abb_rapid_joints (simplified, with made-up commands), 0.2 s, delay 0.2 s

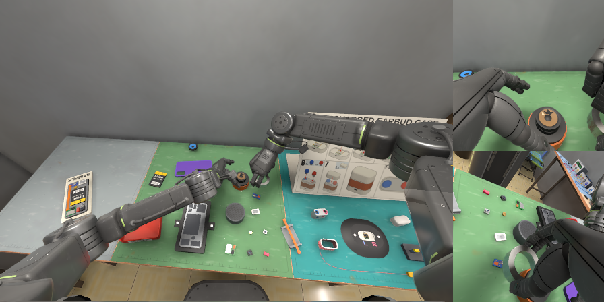R joints 80 35 -105 82 124 -72 -102, 456 -120 894, 0 -1 -100, -73 68 0, 46, tips 11 8 104, 20 66 105, 5 67 105, -8 36 47, -18 35 43. L joints 32 27 -65 110 3 -60 103, 486 -27 881, 15 -61 -78, -97 -25 1, 81, tips 13 11 103, 20 -88 105, 5 -90 106, -9 -34 55, -18 -33 50. Torso joints 773. Base. Camera 131 -1 1438, 64 0 -77, 0 -100 0
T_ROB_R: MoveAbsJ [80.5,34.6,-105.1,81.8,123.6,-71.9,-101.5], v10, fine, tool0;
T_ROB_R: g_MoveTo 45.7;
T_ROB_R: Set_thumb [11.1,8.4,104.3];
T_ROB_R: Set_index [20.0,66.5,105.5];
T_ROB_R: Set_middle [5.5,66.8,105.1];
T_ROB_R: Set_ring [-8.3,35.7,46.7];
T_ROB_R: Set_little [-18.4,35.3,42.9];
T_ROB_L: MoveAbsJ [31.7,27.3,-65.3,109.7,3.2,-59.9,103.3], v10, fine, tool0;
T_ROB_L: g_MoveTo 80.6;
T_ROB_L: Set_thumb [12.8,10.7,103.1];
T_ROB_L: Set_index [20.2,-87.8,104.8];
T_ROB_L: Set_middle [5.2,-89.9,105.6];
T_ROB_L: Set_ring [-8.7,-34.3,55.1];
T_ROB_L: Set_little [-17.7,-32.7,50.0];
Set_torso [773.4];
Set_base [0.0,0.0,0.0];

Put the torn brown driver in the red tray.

T_ROB_R: g_MoveTo 31.0;
T_ROB_R: Set_thumb [12.1,23.9,103.2];
T_ROB_R: Set_index [18.9,58.4,104.5];
T_ROB_R: Set_middle [5.3,58.5,103.3];
T_ROB_R: Set_ring [-8.4,35.8,46.3];
T_ROB_R: Set_little [-18.1,35.4,43.0];
T_ROB_L: MoveAbsJ [33.0,26.0,-65.7,110.6,3.5,-65.5,102.2], v30, fine, tool0;
T_ROB_L: Set_thumb [12.8,10.8,103.6];
T_ROB_L: Set_index [20.2,-89.0,104.3];
T_ROB_L: Set_middle [5.1,-90.1,105.5];
T_ROB_L: Set_ring [-8.8,-34.6,54.5];
T_ROB_L: Set_little [-17.4,-32.7,50.0];
Set_base [0.0,0.1,0.0];
